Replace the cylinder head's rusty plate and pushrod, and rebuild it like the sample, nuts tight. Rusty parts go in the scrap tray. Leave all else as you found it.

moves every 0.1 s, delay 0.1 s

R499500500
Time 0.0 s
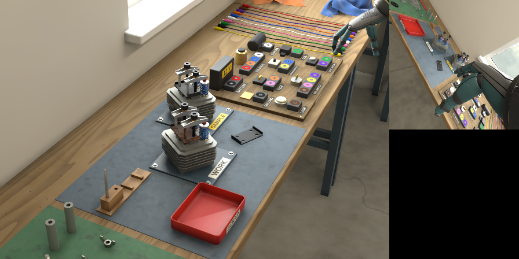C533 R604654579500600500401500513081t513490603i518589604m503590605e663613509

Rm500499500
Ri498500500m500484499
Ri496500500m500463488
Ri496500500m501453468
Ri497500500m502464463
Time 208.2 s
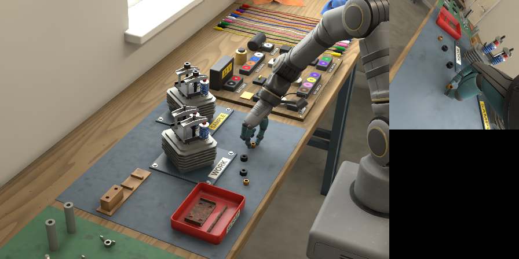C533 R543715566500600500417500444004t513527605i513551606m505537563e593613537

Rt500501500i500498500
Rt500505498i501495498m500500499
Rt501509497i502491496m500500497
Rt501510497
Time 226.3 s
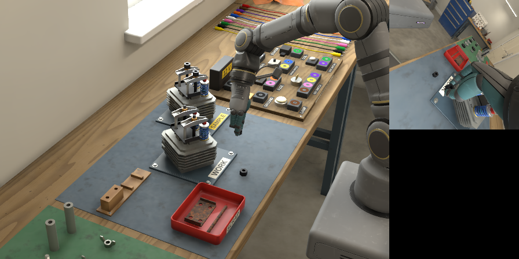C533 R528691553500600500464500407005t513526604i513550605m505537554e587611531

R451456505m500501498
R446463506
R444471506
R446480506
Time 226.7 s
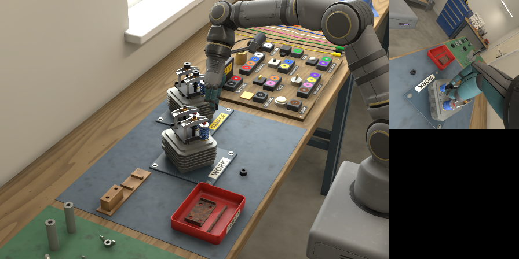C533 R510677555500600500465500406005t513526604i513550605m505538553e578618535

R457492505
R471501504
R485504502
R493503501
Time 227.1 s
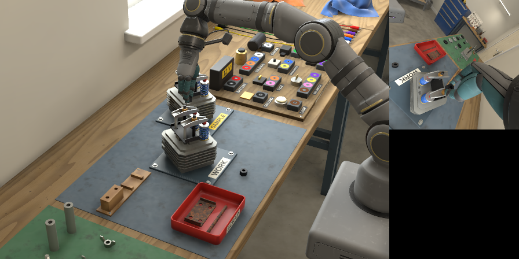C533 R498675556500600500464500407005t513526604i513550605m505538552e568629538

hold
hold
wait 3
R500501500
R500502499
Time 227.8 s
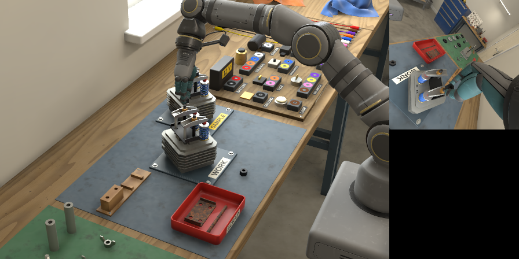C533 R497676556500600500464500407005t513526604i513550605m505538552e568630538

R499504499
R499505499
R500505500
R500505500
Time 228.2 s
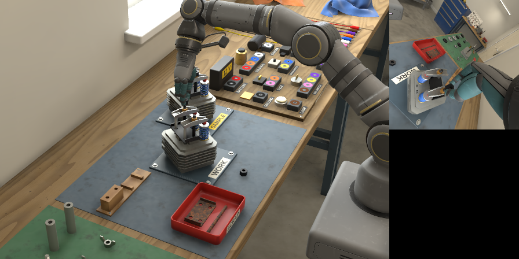C533 R497677556500600500464500407005t513526604i513550605m505538552e568630538

R501504501
R500504500
R500503500
R500502500
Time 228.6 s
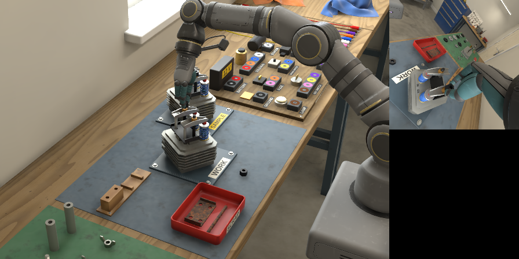C533 R497679556500600500464500407005t513526604i513550605m505538552e568630538

hold
R500500500
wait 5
R500500501500509500500
R500500502500520500500t502517494
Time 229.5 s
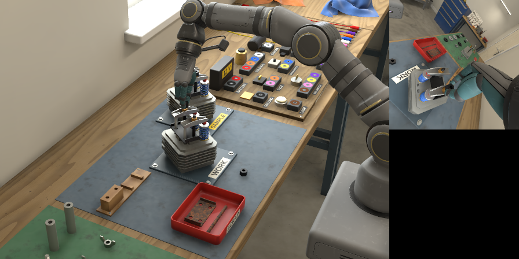C533 R497679556500600500463500407005t513525604i513549605m506538552e568629538

R500499502500537500500
R500500502500551500500
R500500501500560500500
R500500501500563500500
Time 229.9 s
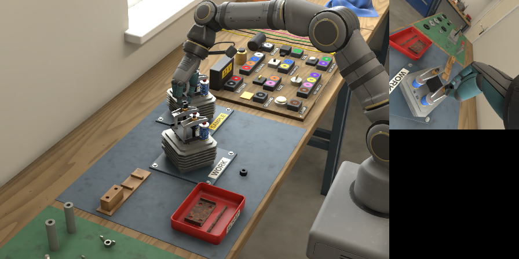C533 R497679556500600500421500439005t513526604i513550605m505538552e578615531

R501500501500563500500i503483494
R501500501500563500500
R501501501501560500500
R501501501501556500500
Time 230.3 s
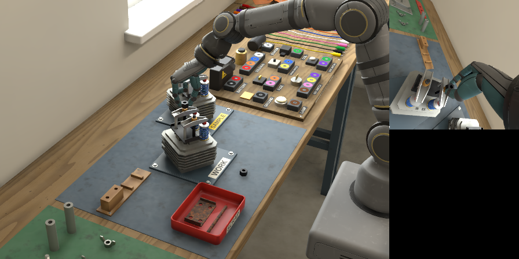C533 R497679556501600499401501510005t513527604i513551606m505538552e585606517

R501501501501553500500
R500501500500551500500
R500501500500552500500
R500501501501555499500
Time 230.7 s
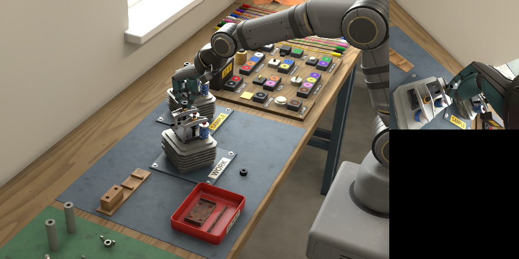C533 R497679556499600499426501567004t513527604i513551606m505538552e583604506

R500501501501560499500
R500500501501563498500
R500500501501564499500
R500500500501564498500
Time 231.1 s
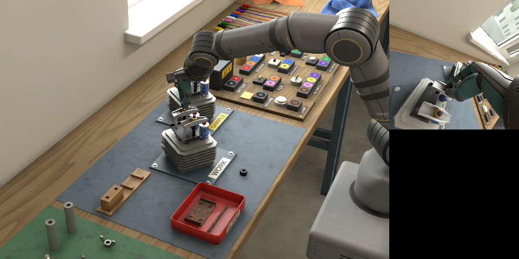C533 R497679557499600499489501599005t513527604i513550606m506538552e571611498

R500500500501561499500
R500501499501553499500
R501501499500541499500
R501501499500524499500
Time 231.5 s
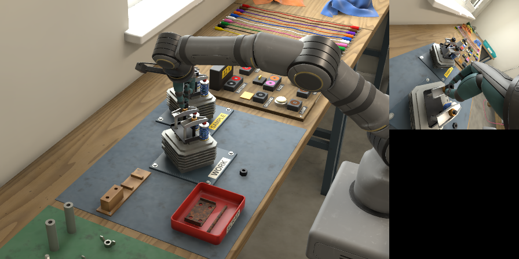C533 R497679557500600500553500585005t513527604i513551606m506538552e556625499

hold
hold
hold
R500499500500500500500
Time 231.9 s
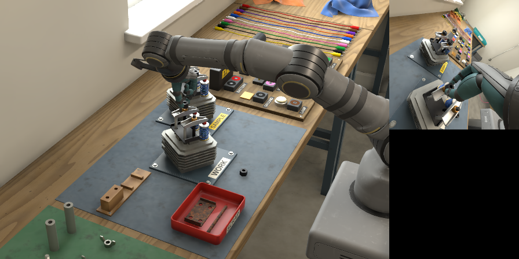C533 R497679557500600501561499579005t513527604i513550606m506538552e554627501

hold
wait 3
R500499500500500500500
hold
hold
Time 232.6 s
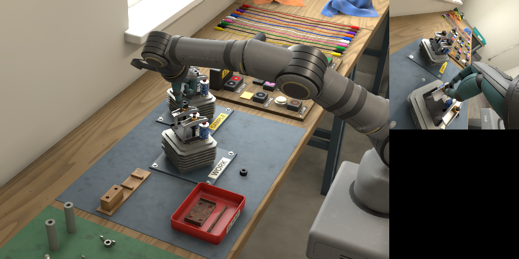C533 R497679557500600501562499579005t513527604i513550606m506538552e554628501

hold
R500500500499493500500t502510497i502488496
R500501500499486500500t500502499i500497499
R500501500499469500500t500499500i500501500
R500500500499454500500t500499500i500501500
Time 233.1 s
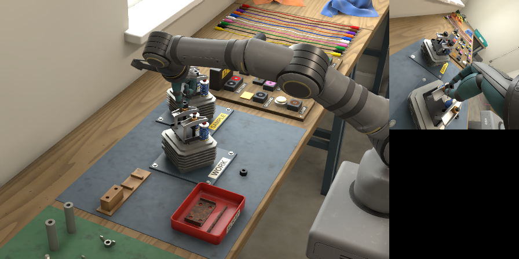C533 R497679557500600500554499584006t513526604i513551606m506538552e557624499

R501500500499443500500t499498500i500501500
R501500500500439501500t500497500i500501500
R501500500500438501500t499493500i500507499m500500502
R500500500500438501500t499493500m500499506
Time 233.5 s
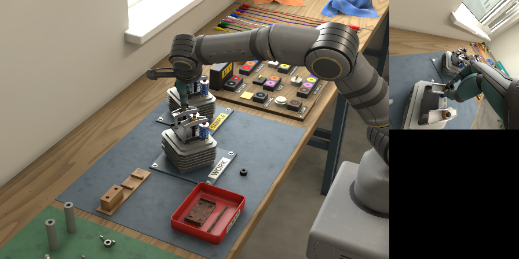C533 R497679557500600500490500600011t513523604i513554606m506538552e572610498

R500499501500441500500t500497500i500504499m500500505
R500499501500444500500t500501500m500500505
R500499501500446500500i500499500m500500505
R500499502499448501500
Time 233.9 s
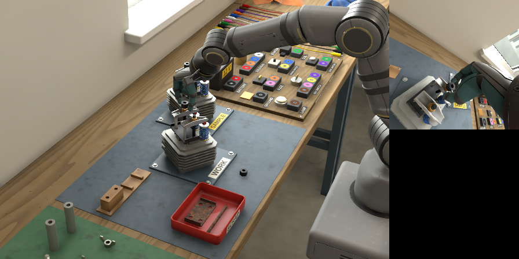C533 R497679556501600500428501569016t513519604i513559605m506537558e583604506

R500499503499447501500
R499498503499444501500
R499499501499440501500
R498499501498438501500m500500501
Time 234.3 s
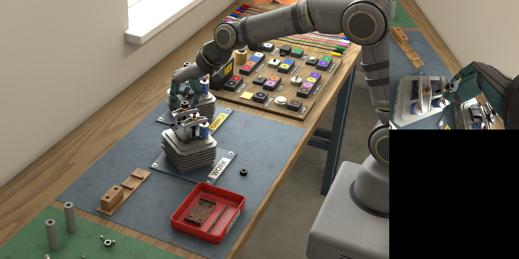C533 R497679556501600501401501511015t513520604i513559605m506537562e585606519

R499499501498438501500
R499499501498438500500
R500500501498441500500
R500500501499450500500
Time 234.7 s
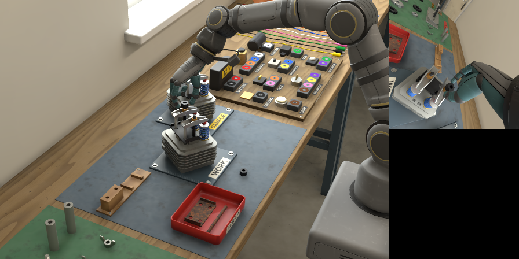C533 R497679556500600501419501441015t513520604i513559605m506537562e578617533

R501501501499463500500
R501500500500479500500
hold
hold
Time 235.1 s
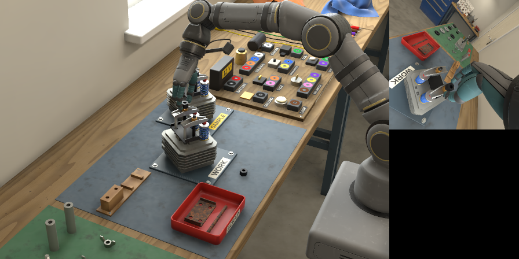C533 R497679557500600500451500413015t513520604i513559605m506537562e572625538

hold
R500500501500501500500t500503500i500495500
R500500501500502500500t500504500
R500500501500503500500i500494500
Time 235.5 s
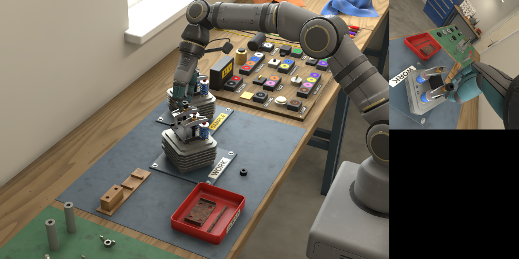C533 R497679557500600500451500413011t513522604i513556606m506537562e572625538

R500499500500504500500t500503500i500494500
R500499500500512500500t500503500i500494500
R500499500500522500500t500503500i500499499
R500499501500540500500t500499500i501498499
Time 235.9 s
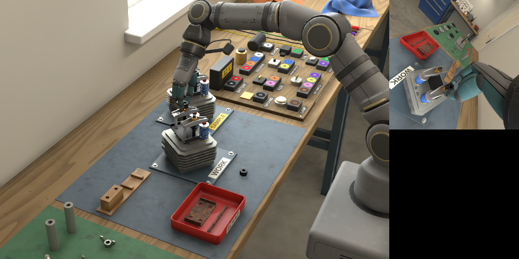C533 R497679557500600500440500420007t513525604i513552606m506537563e574622536

R500500500500554500500t500505499i501491498m500500499
R501500500500564500500t501511497i502485496m500500497
R502500501500566500500t502516495i503482494
R502500501500564500500i503483493m500500497
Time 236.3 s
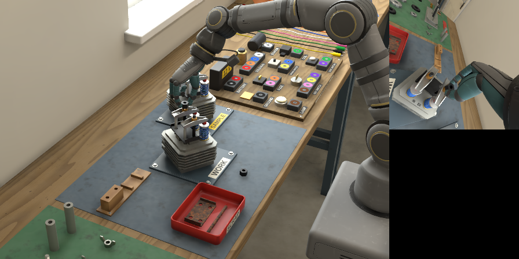C533 R497679557501600500403501477005t512526604i513550606m506537560e583609524

R502500501500561500500t503516495i503482493m500500497
R501500500501557500500
R501500500501554500500t503514496m500500497
R500500499500553500500
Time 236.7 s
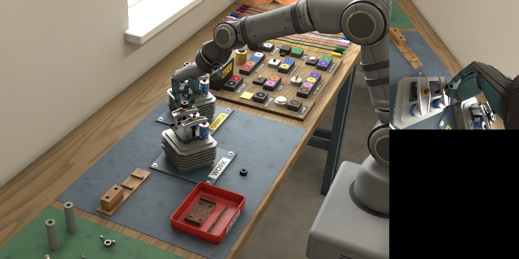C533 R497679557501600499411501546005t512527604i514551606m506537557e585604511

R500500499500556500500
R500500500501561499500m500500498
R500500500502565499500
R500500500502567499500e454529473
